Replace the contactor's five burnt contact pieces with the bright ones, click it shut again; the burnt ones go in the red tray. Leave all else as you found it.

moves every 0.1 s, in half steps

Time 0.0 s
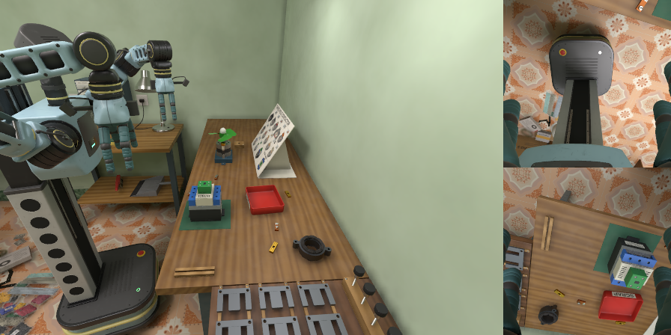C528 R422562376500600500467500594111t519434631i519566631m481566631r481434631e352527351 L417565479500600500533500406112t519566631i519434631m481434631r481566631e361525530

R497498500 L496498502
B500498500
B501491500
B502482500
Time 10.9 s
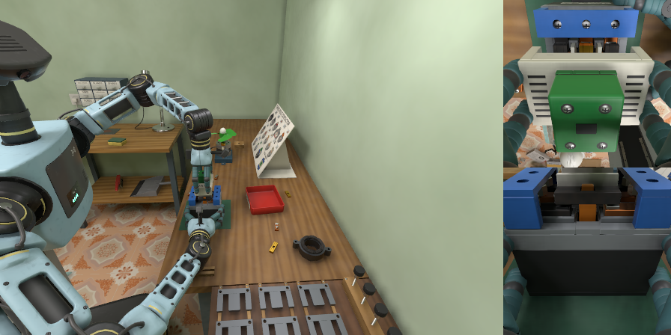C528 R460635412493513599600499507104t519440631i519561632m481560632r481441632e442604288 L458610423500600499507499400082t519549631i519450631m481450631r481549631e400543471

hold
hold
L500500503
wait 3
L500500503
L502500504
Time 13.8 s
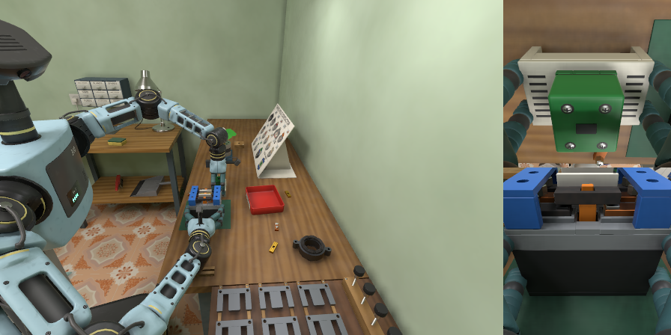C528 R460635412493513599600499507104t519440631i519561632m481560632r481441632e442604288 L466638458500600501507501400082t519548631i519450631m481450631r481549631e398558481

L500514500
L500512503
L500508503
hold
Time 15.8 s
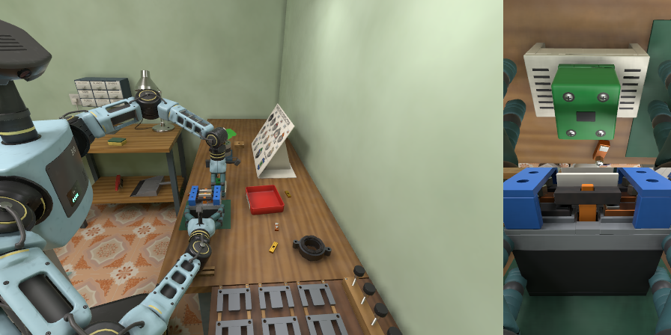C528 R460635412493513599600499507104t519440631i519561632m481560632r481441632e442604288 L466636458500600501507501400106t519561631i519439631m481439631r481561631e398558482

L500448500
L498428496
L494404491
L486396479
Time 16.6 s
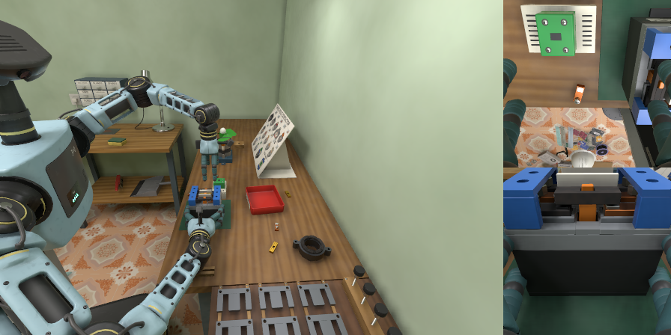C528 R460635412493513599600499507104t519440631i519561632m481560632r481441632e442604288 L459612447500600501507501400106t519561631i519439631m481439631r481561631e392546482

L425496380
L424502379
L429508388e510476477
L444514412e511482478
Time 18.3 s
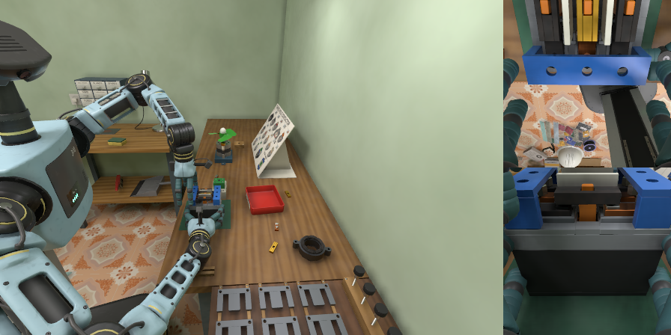C528 R460635412493513599600499507104t519440631i519561632m481560632r481441632e442604288 L444621422499600499508499400103t519560631i519440631m481440631r481560632e396544477

L499514502
hold
hold
hold
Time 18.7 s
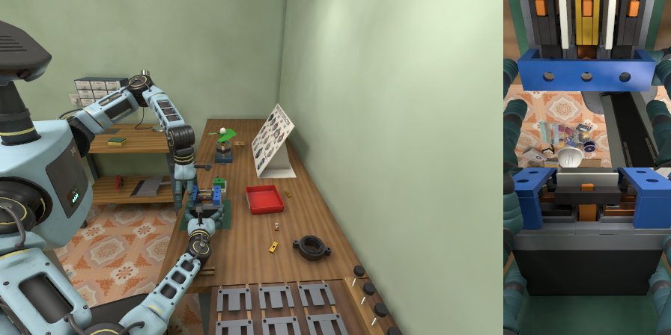C528 R460635412493513599600499507104t519440631i519561632m481560632r481441632e442604288 L444623422499600499508499400103t519560631i519440631m481440631r481560631e397544477

hold
Lt500488500i500511500m500512500r500489500
hold
Lt500488500i500511500m500511500r500489500
Lt500501500m500511500r500490500
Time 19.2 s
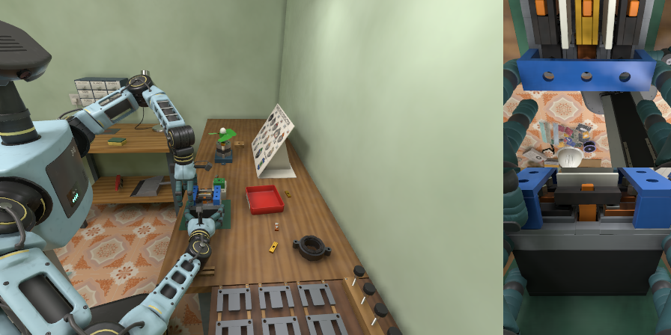C528 R460635412493513599600499507104t519440631i519561632m481560632r481441632e442604288 L444623422499600499508499400086t519551631i519448631m481451631r481550632e397544477

Li500499500m500511500r500489500
Lm500511499r500490499
Lm500511499r500490499
Li500499500m500505500r500489500
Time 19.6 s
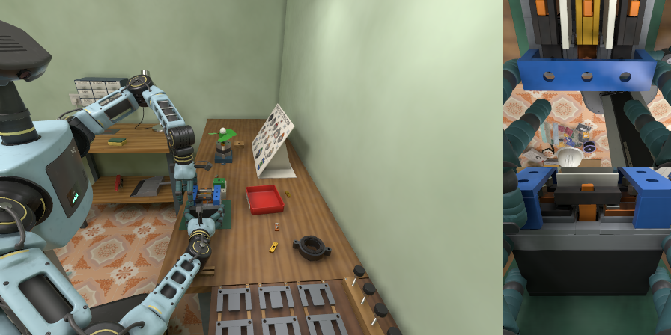C528 R460635412493513599600499507104t519440631i519561632m481560632r481441632e442604288 L444623422499600499508499400089t519553631i519447631m481461631r481540631e397544477

Lt500483501i500526500m500521497r500479497
Lt500466497i500551492m500540486r500460486
Lt500494500i500509501m500508499r500493499
Lt500478499i500534497m500516494r500483493
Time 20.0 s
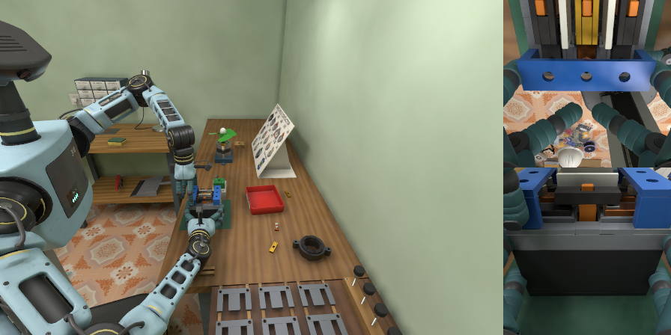C528 R460635412493513599600499507104t519440631i519561632m481560632r481441632e442604288 L444623422499600499508499400084t519549631i519449631m481490625r481510625e397544477

Lt500463495i500557486m500522487r500477486
Lt500457491i500564479m500532477r500468477
Lt500453488i500567474m500528479r500472480
L500496503
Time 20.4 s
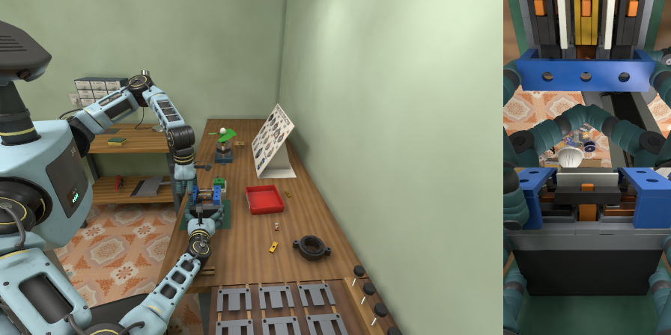C528 R460635412493513599600499507104t519440631i519561632m481560632r481441632e442604288 L444623421499600500508500400082t519548631i519450631m481495624r481504623e397544477

L499492504m500527480
L499486504
L499480504
L499478502
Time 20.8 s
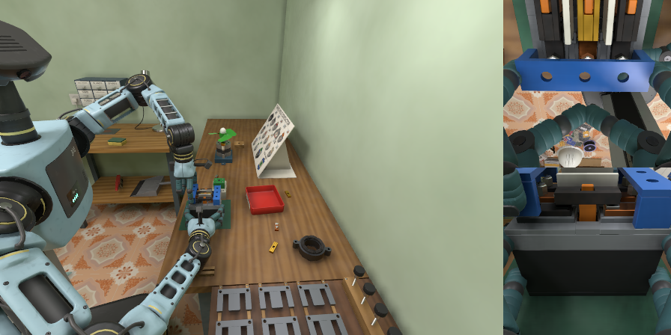C528 R460635412493513599600499507104t519441631i519561632m481560632r481441632e442604288 L444621422499600499508500400082t519548631i519449631m481494624r481504624e396544477

L500478500
L500478500
L500476503
L500470503
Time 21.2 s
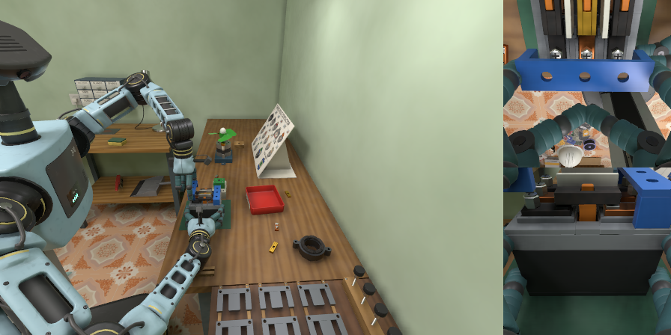C528 R460635412493513599600499507104t519440631i519561632m481560632r481441632e442604288 L444617422499600499508499400082t519548631i519449631m481494624r481504624e395543477

L500468503
L499470502
L499478502
hold
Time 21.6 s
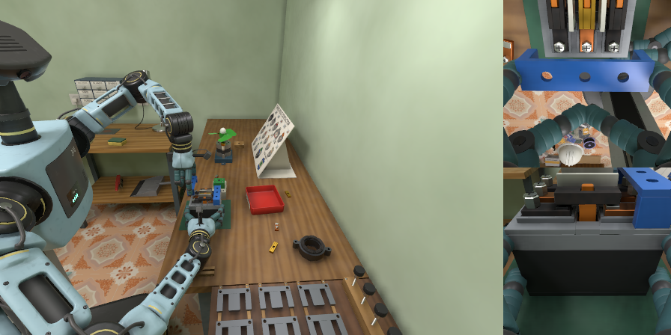C528 R460635412493513599600499507104t519440631i519561632m481560632r481441632e442604288 L444612422499600499508499400082t519548631i519449631m481494624r481504624e394541477

hold
hold
hold
L503488502
L510474503
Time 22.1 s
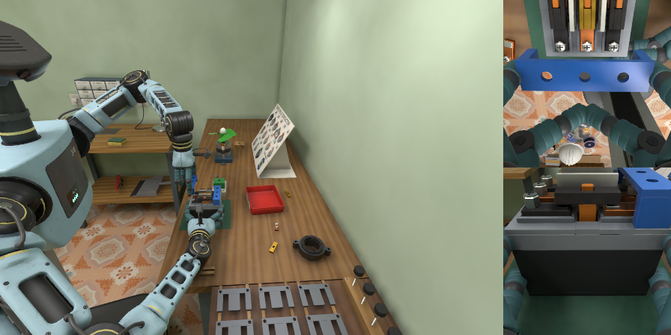C528 R460635412493513599600499507104t519440631i519561632m481560632r481441632e442604288 L444611422499600499508499400082t519548631i519449631m481494624r481504624e394541477

L533468503500496500500
L560474503501492498500e526492469
L599496505501484498500e549506452
L631516506501480498500e568522434
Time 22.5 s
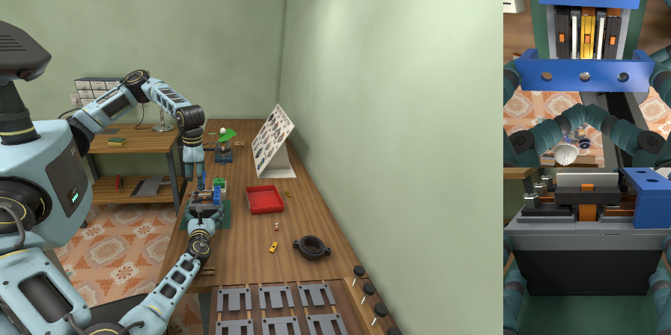C528 R460635412493513599600499507104t519441631i519561632m481560632r481441632e442604288 L455607422499600500513500401082t519548631i519449631m481494624r481504624e397540473

L652534508501476498500
L660542508504474498500
L645556507502476497500
L619572505504480495500
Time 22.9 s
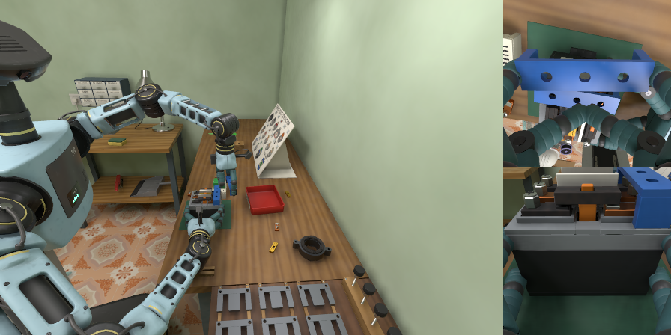C528 R460635412493513599600499507104t519440631i519561632m481560632r481441632e442604288 L480615423498600501527501404082t519548631i519449631m481494624r481504624e411549458

L585600504501486496500
L556620505502490497500
L532618504
L515598504
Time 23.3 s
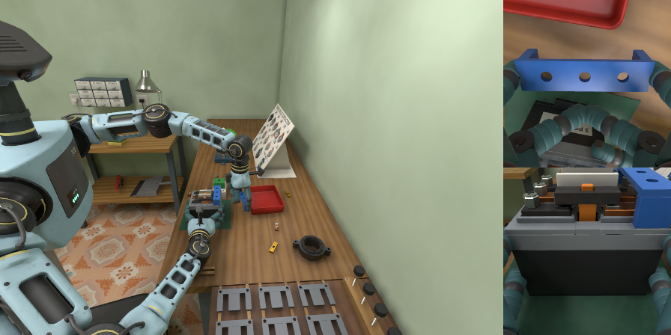C528 R460635412493513599600499507104t519440631i519561632m481560632r481441632e442604288 L490633424498600502533502406082t519548631i519449631m481494624r481504624e419564447

L504564501
L502538501
L500522503500500497500
L500518503
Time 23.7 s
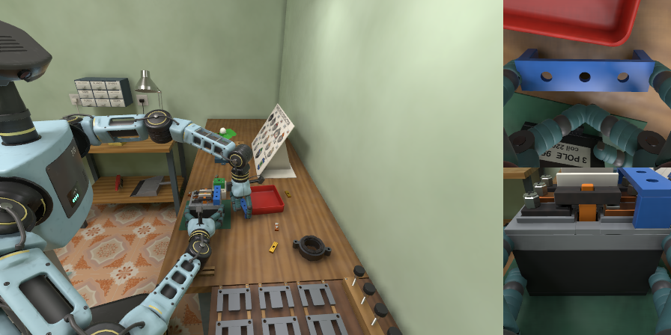C528 R460635412493513599600499507104t519440631i519561632m481560632r481441632e442604288 L490640424500600502533502406082t519548631i519449631m481494624r481504624e419568445

L499516502
L499514502
hold
hold
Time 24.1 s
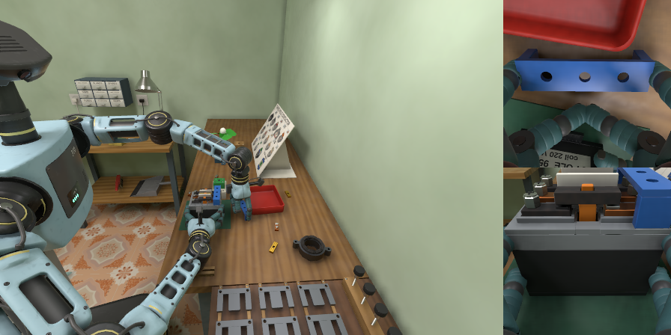C528 R460635412493513599600499507104t519440631i519561632m481560632r481441632e442604288 L490642424500600502533502406082t519548631i519449631m481494624r481504624e419569445

L499502502
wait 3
Lt500464494i500554487m500522485r500479485
Lt500488500i500520500m500508496r500492496
Lt500501500i500499500m500499500r500501500
Lt500503500i500497500m500497500r500503500
Lt500505500i500496500m500496500r500504500
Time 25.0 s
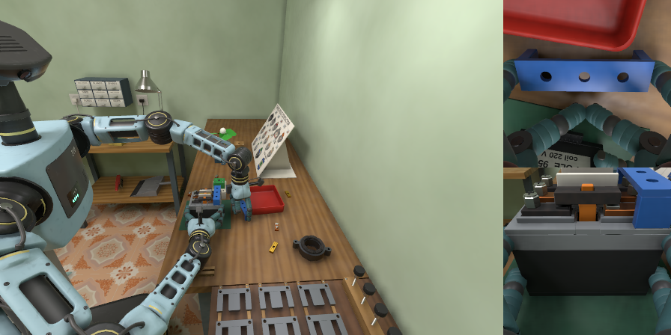C528 R460635412493513599600499507104t519440631i519561632m481560632r481441632e442604288 L490642423500600502533501406089t519551630i519446631m481491625r481506624e419569446

Lt500516500i500487500m500469505r500532506
Lt500517500i500487500m500453507r500548508
Lt500510500i500492500m500457505r500545505
Lt500499500m500472500r500529500
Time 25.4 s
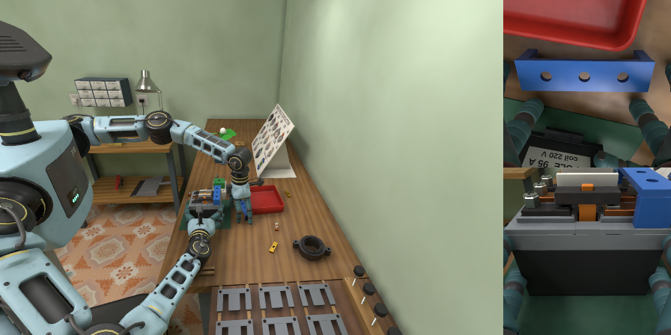C528 R460635412493513599600499507104t519440631i519561632m481560632r481441632e442604288 L490642423500600502533502406112t519566631i519434631m481449633r481550633e419569446

Lt500494500i500501500r500514498
Lt500495500i500504500m500494499r500507499
L500494503i500506500
L500488503m500498500
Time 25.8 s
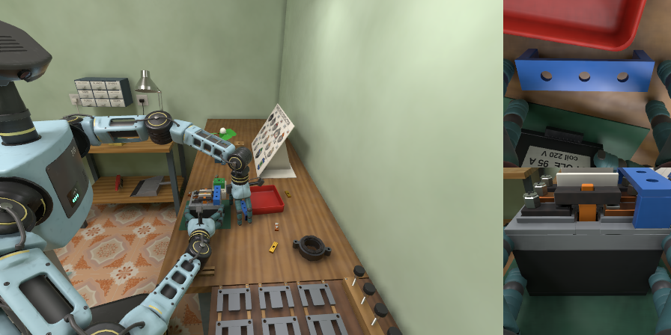C528 R460635412493513599600499507104t519440631i519561632m481560632r481441632e442604288 L490642424500600502533502406107t519561631i519437631m481441631r481559631e419569446

L499476502
L499466502
L499450502500498500500
L498434503500494500500
